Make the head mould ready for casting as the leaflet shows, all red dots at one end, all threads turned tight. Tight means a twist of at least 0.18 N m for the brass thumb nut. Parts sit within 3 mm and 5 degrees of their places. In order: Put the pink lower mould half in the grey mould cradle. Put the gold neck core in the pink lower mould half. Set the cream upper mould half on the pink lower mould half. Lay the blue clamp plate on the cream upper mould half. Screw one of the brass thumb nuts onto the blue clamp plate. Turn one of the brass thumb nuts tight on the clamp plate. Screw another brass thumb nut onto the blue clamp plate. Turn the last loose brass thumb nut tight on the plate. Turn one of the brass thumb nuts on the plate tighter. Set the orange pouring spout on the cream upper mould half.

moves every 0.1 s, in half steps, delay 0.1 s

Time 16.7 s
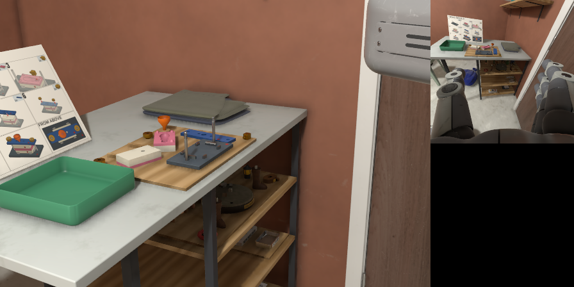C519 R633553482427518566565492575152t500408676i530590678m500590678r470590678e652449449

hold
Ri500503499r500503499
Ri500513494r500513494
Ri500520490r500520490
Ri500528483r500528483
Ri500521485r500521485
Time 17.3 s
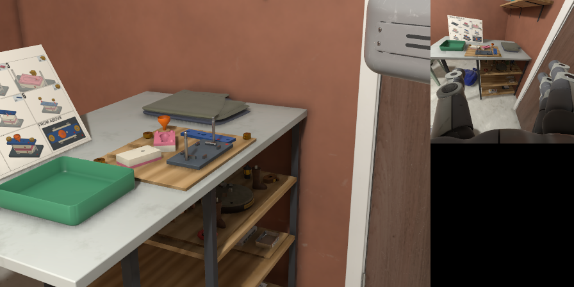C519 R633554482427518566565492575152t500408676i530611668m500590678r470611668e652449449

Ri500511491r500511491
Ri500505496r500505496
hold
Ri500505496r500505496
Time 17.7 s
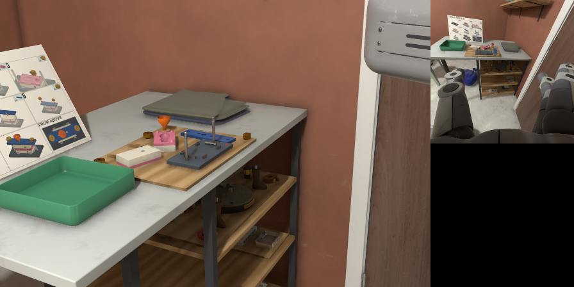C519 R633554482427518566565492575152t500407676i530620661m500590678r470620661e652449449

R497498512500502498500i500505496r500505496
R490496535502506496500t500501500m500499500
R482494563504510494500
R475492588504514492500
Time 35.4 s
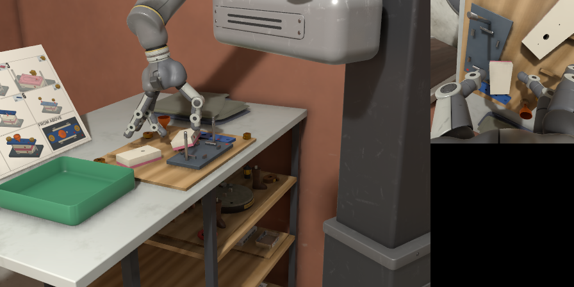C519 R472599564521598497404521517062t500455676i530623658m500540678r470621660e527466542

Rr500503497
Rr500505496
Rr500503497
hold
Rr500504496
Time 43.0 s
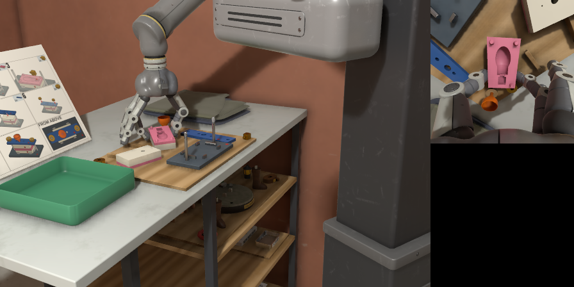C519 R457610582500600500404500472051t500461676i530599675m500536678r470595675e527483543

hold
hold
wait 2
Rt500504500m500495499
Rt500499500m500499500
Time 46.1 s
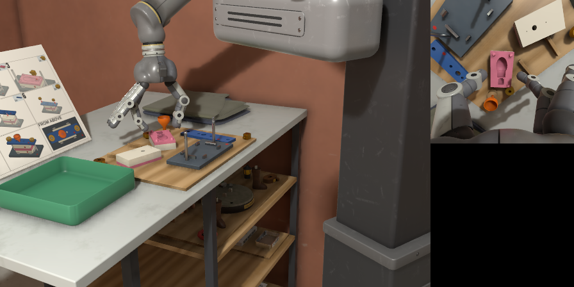C519 R459602577505599484404500472063t500456676i530625657m500542678r470625657e525481542

R498530498
R498526498e498528500
R500524498
hold
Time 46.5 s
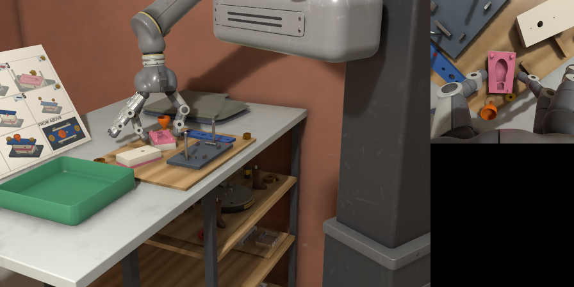C519 R458608577505599484404500472063t500456676i530625657m500542678r470625657e524486542

hold
R500500500t500504500m500496500
Rt500505500m500495500
Rt500505500m500495500
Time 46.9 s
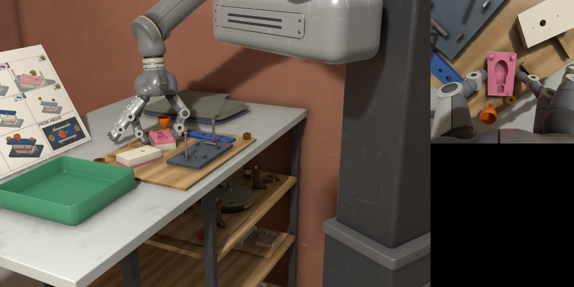C519 R459609577505599484404500472060t500457676i530625657m500540678r470625657e524487542

Rt500501500m500495500
Rt500499500m500495500
Rt500501500m500499500
Rt500510498i500497502m500488497r500497503
Rt500520495i500494505m500475492r500493506
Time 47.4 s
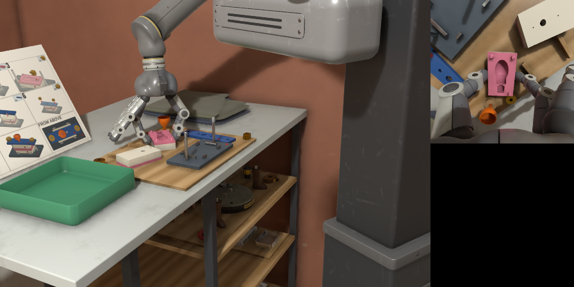C519 R459609577505599484404500472054t500459676i530625657m500536678r470625657e524487542

Rt500525493i500493506m500466488r500493506
Ri500492506r500492506
Rt500524494i500492506m500465488r500492506
Ri500492506r500492506
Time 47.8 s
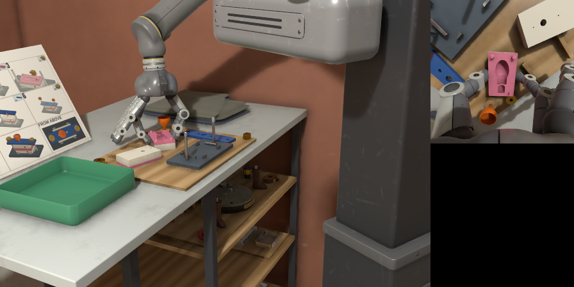C519 R459609577505599484404500472049t500462675i530616664m500535677r470616664e524487542

Ri500492505r500492505
R500498500i500492505r500492505
R500490500i500492505r500492505
R502480498500502500500i500492505r500492505
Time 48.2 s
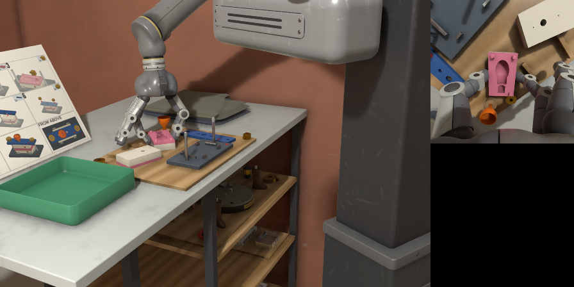C519 R459609577505599484404500472049t500462676i530606670m500535678r470606670e524486542

R508470494500508500500t500523493i500492504r500493504
R519462485500518500500
R540466468498534500500
R559476450498548500500i500497501r500498501
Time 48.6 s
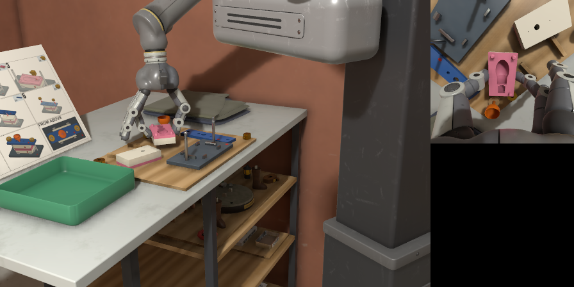C519 R461603574503599484402500482049t500462675i530597675m500535678r470599675e532478544

R573484440500556500500e598448502
R574484437500558500500e600450496
R571486440498556500500e588456491
R565490444498550500500
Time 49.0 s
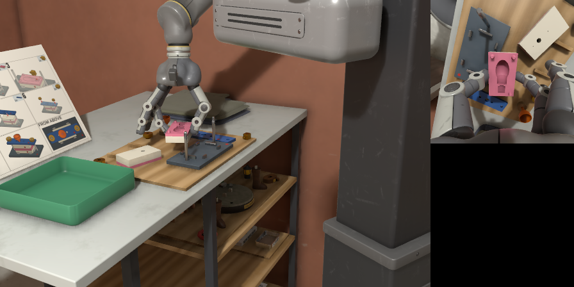C519 R477599562496599485403500524049t500462675i530595676m500535678r470598675e552466543

R550500457498538500500
R531506474498524500500
R513514487498512500500
R504516498
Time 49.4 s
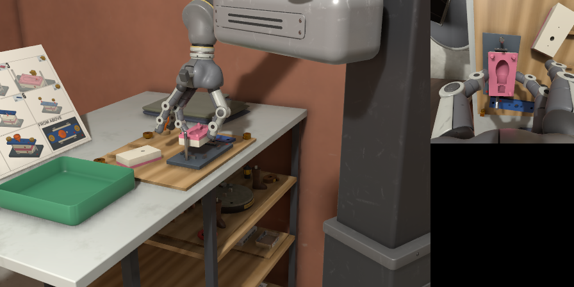C519 R486599554492599486412499547049t500462675i530595676m500535678r470598675e560463541

R500510500
hold
hold
R500498500
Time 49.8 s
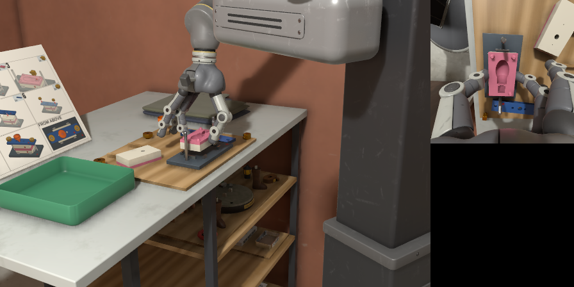C519 R486601553492599485412500548049t500462675i530595676m500535678r470598675e559464542

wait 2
R502508500
R504516500500500502500
R502516500
R502514500
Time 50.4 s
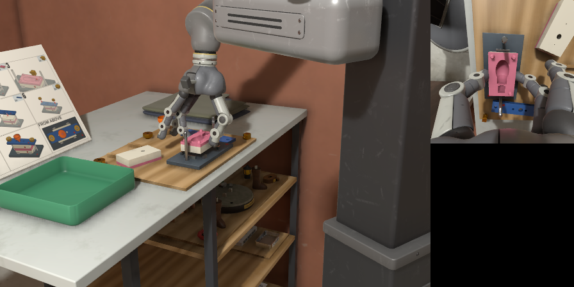C519 R487604553491598485412499548049t500462675i530595676m500535678r470598675e560466542

R500514498
R500512498
R500506500
hold
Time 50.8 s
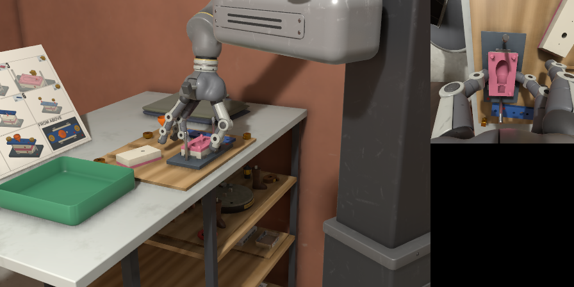C519 R487606553491598485412499548049t500462675i530595676m500535678r470598675e559468542

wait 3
Rt500512497m500481495
Rt500499500m500499500
R500500500t500498500m500501500
R500498500t500499500
R500496500t500499500m500501500
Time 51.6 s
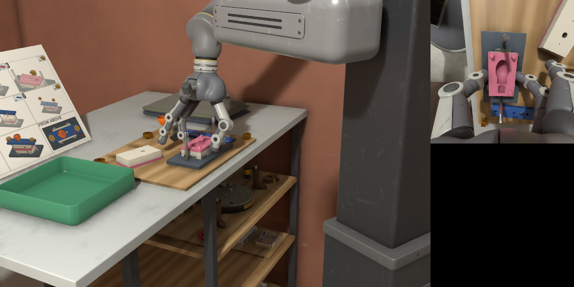C519 R487606553491598485412499548054t500460675i530595676m500537678r470598675e559467542

R500494500
R500484500t500495500i500511494m500505500r500510494e508492498
R500470500t500495500i500517491m500505500r500516490e512482495
R500452500t500496500i500517490m500504500r500516490e514464491
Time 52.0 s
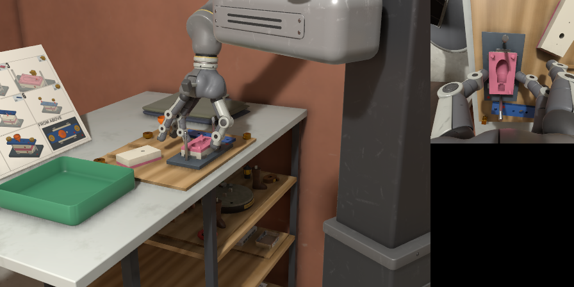C519 R487603553491598485412499548061t500457675i530604671m500541678r470606671e560465542

R500440500t500499500i500515490r500516489e511458489
R500448500i500513490r500512491e511464489
R500464500i500510492r500508493e506478494
R500482498i500507495r500504496
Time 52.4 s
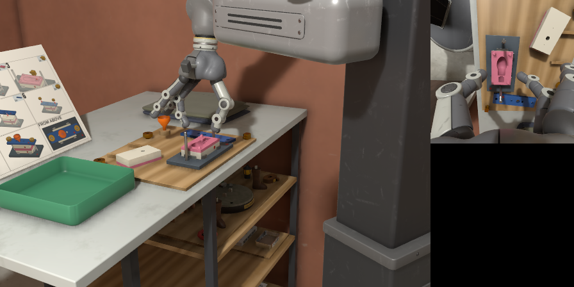C519 R487592553491598485412499548063t500456675i530621660m500542678r470622660e563457540

hold
Rr500502498
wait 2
Rt500493503m500507502
Rt500477505m500523504
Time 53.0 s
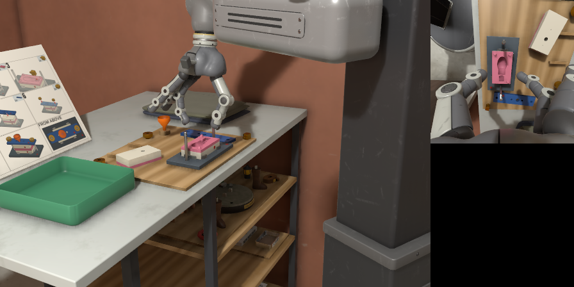C519 R487591553491598485412499548064t500455676i530625657m500542678r470625657e563457540

Rt500462503m500532503
Rt500460498m500539498
Rt500474497m500528496
Rt500487497
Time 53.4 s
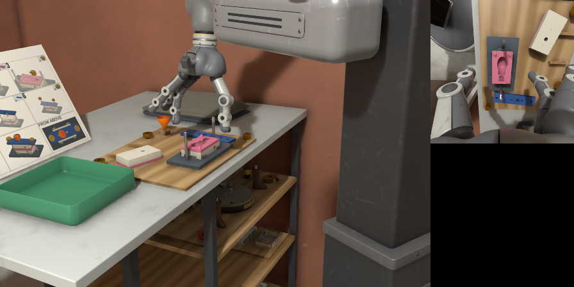C519 R487591553491598485412499548141t500417679i530625657m500581681r470625657e563457540

Rt500492497
Rt500496498
R500496500t500498499
R500484502
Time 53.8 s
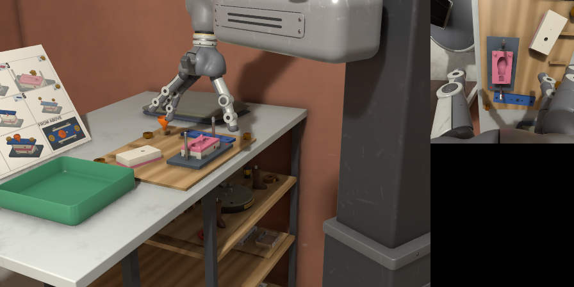C519 R487591553491598485412499548152t500408676i530625657m500590678r470625657e563457540

R502472502502502500500t500503500m500497500
R506478506t500505502i500498501m500491503r500498502
R511490509502504498500t500502500i500500499m500497500r500500501
R513500511t500502500i500501500m500496501
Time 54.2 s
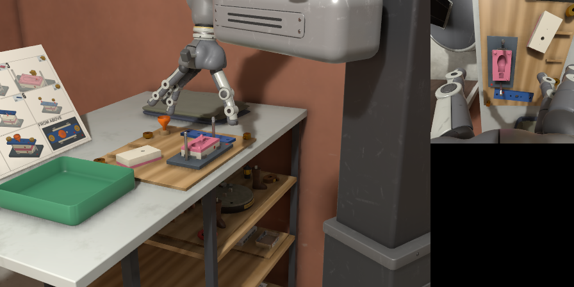C519 R488587554491599486413498549151t500411677i530623658m500585679r470624657e564453538

R511502511500502498500t500508503i500497503m500487504r500494505
R513502511502502498500t500503499i500501500m500498499r500500499
R513504511502504498500r500502499
R511504511t500500498m500504497
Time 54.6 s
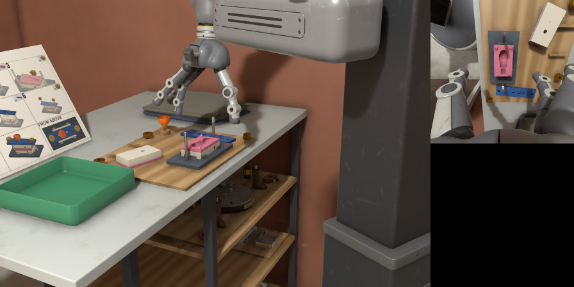C519 R490587557492599488414499551139t500416678i530624658m500578681r470622659e564453538

R511504511502502500500t500502498m500500498
R513504511502504500500t500504499m500497499
R513506511502504498500t500505500m500496500e508506500
R511506511502502498500t500504500m500495500
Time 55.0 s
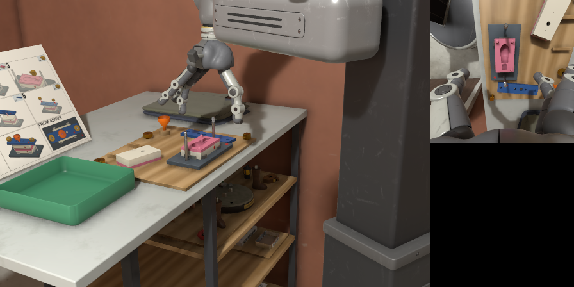C519 R493588559492599489415499553137t500419676i530625657m500579678r470625657e566454538

R511506511502502498500t500507500m500495500
R511506511t500508500m500496500
R511506511502502500500t500505500m500495500
R513506511502504500500t500506500m500495500
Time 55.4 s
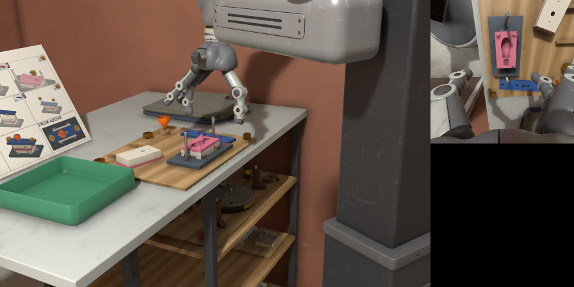C519 R495590562493599490416500554124t500426676i530625657m500573678r470625657e566454538

R513506511502504498500t500504500m500495500
R511506511t500506500m500495500
R511506511502502500500m500495500
R511508511502504500500t500506500m500495500
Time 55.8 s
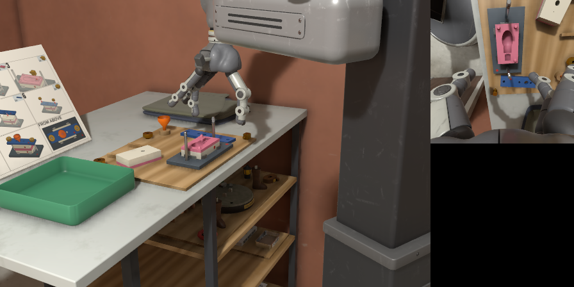C519 R498591565494599491417500556113t500431676i530625657m500567678r470625657e567455538

R513506511502504498500m500495500
R513506511t500507500m500495500
R511506511502502498500t500504500m500495500
R511506511t500507500m500495500
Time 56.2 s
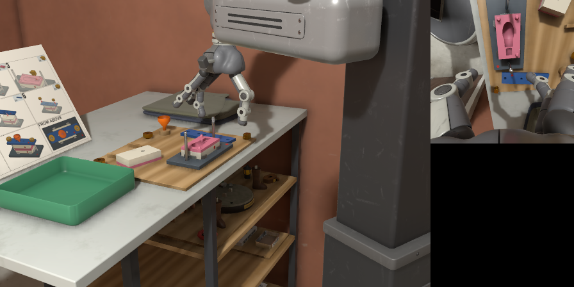C519 R500593567495600492419500558101t500437676i530625657m500561678r470625657e567455538

R511506511502502500500t500508500m500495500
R513506511502504498500m500495500
R513506511502504498500t500507500m500495500
R511506511m500495500
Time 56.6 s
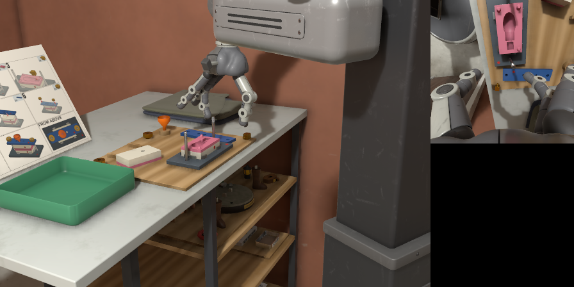C519 R503594570496600494420500560088t500444676i530625657m500556678r470625657e567456538

R511506511502502500500t500506499m500495500
R513506513502504498500t500503500m500495500e506510502
R513506513t500504499m500495500e506510502
R511506511502502500500t500505496m500495498
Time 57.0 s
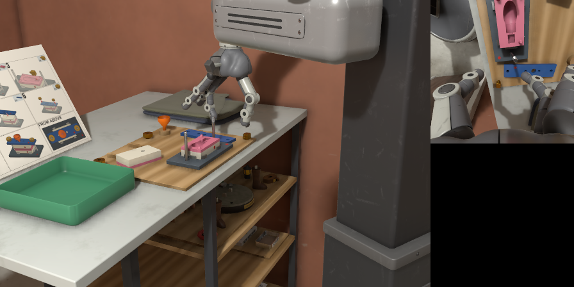C519 R506595573496600495421500562077t500449676i530625657m500550678r470625657e568458539

R511508509502502500500t500505495m500495496
R511506509502502498500t500505493m500494493
R511506511502502498500t500504493m500495493
R511506513502504498500t500505492m500495492
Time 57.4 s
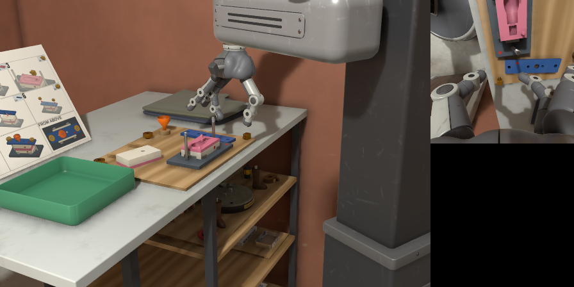C519 R508597575497600496422500563063t500456670i530625657m500542672r470625657e569458539

R513506511t500504493m500496492
R511506511502502500500m500496493
R513506511502502500500t500504495m500496494
R511506511502504498500t500501497m500495496
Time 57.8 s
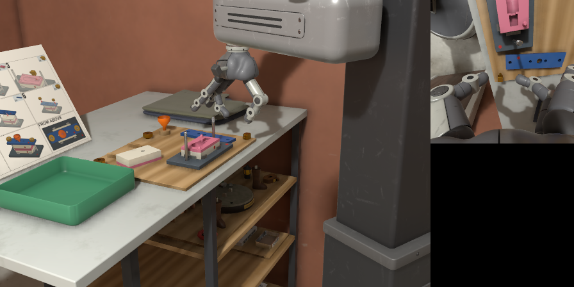C519 R511598578498600497424500565051t500461662i530625657m500536663r470625657e569459539

R511508511t500504497m500496498
R511508511502502498500t500501499m500496500
R513506511502502500500t500506500m500495500
R511506511502502500500t500507500m500495500
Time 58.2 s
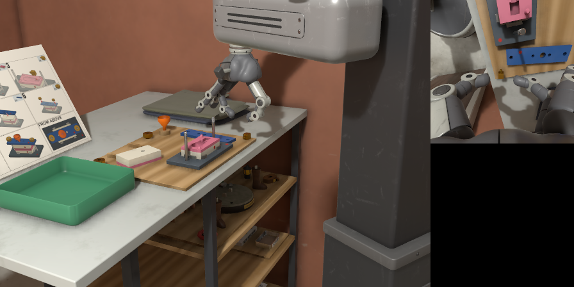C519 R513600580499600499425500566043t500465658i530625657m500531660r470625657e569460539

R511508511502504498500t500506500m500495500
R511510511502504498500t500505500m500495500
R511510511m500495500
R511514509502502500500t500503500m500496500
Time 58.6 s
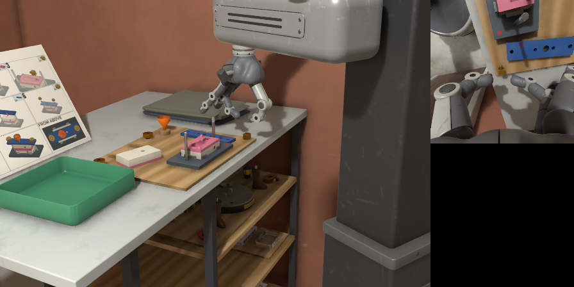C519 R516602583500600500427500568030t500471658i530625657m500525660r470625657e569462539

R508520506t500503500e502520504
R502522504t500504500e500520504
R500518502t500501499m500497499r500499501e496516504
R500510500t500503498i500497503m500492497r500494505e498508502
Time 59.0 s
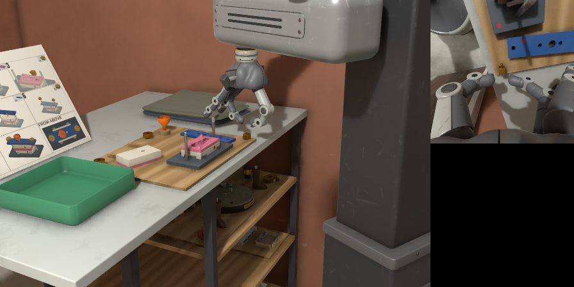C519 R517606584500600500427500569024t500475658i530625657m500522660r470625657e569466540

Rt500500499i500499500m500498499r500500501e500502500
Rt500501501i500501499m500502501
Rt500501501i500502498
hold
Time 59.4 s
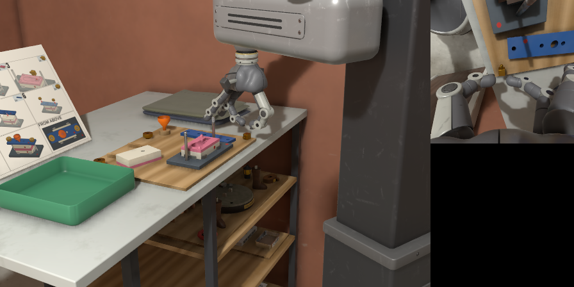C519 R517607584500600500427499568020t500476658i530624657m500519659r470623658e569466540

Rr500501499
hold
hold
R498510500500498500500
R498520498500494500500
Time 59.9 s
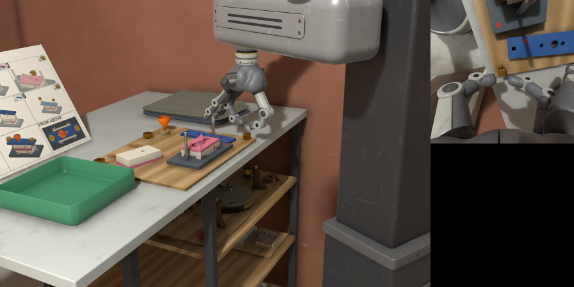C519 R517608584500600500427499568021t500477658i530624657m500521660r470624657e569466540

R498524498500492500500
R498520500
R500512500500498500500
hold
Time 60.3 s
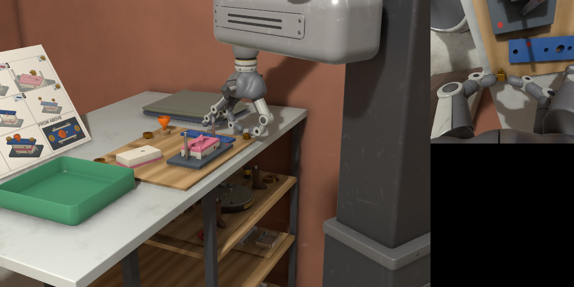C519 R517612584500600500424500565021t500477658i530624657m500521660r470624657e568470541

hold
Rt500504500m500496500
Rt500505500m500495500
Rt500505500m500495500
Rt500504500m500495500
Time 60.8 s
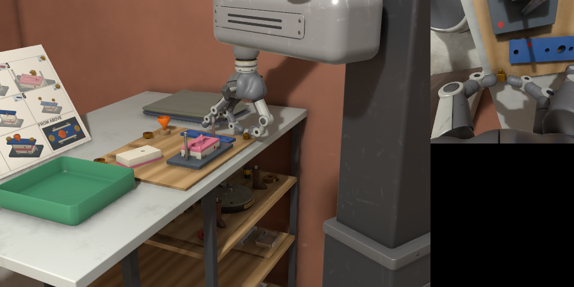C519 R517612584500600500424499565014t500480658i530624657m500517660r470624657e568470541

Rt500503500m500495500
Rt500503500m500495500
Rt500504500m500495500
Rt500501499m500498499r500499501
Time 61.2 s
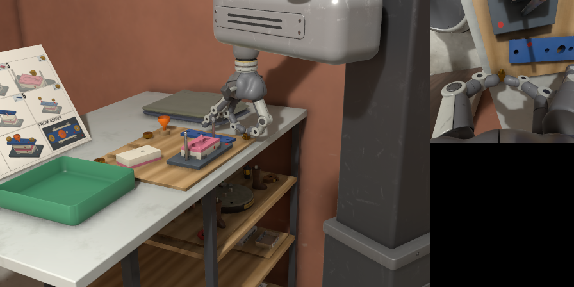C519 R517612584500600500424499565008t500482659i530624657m500513661r470624657e568470541

Rt500502497i500495504m500495496r500495504
Rt500504496i500493506m500492494r500493506
Ri500492506m500492495r500492506
Rt500505497i500492506m500492496r500492506
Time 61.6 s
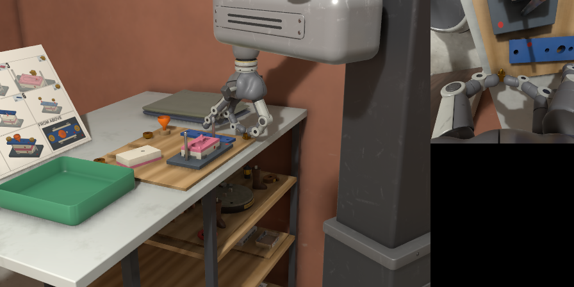C519 R517612584500600500424500565008t500482658i530618662m500513660r470618662e568470541

Ri500492506r500492506
Ri500492505r500492505
Ri500492505r500492505
R500498500i500492505r500492505
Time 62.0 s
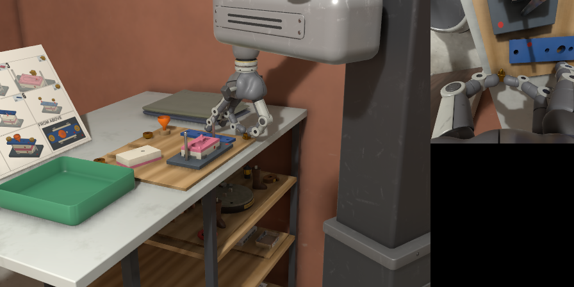C519 R517612584500600500424500565008t500482658i530608669m500513660r470608669e568470541

R500490500i500492505r500492505
R500478500i500492505r500492505
R500458500i500492504r500491504e510472493
R500440500e513458489
